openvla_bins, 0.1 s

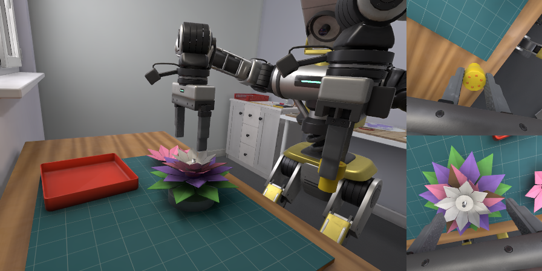R -31 6 515, -6 96 27, -52 -26 81, 97. L 183 43 321, -7 96 27, 66 -16 74, 32. Base. Camera 1057, 7 -96 -26

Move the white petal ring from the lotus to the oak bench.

130 131 126 128 128 128 225 128 128 128 128 128 128 3 128 128 128
